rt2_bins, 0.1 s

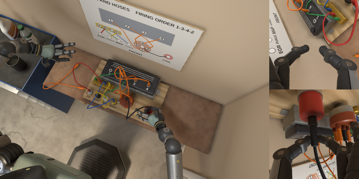R 575 -270 161, 55 54 -64, -68 73 4, 6, tips 0 -13 143, 23 78 145, 0 11 145, -23 78 145. L 642 264 315, 33 -69 -64, -40 51 -76, 20, tips 0 19 145, 23 -100 131, 0 -18 147, -23 -103 129. Base. Camera 329 -277 1309, 27 11 -96, 38 -92 0

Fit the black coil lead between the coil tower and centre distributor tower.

0 128 128 130 128 128 128 255 128 128 128 128 128 128 128 128 128 128 128 128 128 128 128 128 128 128 216 128 128 128 128 128 128 128 128 128 128 128 128 128 128 128
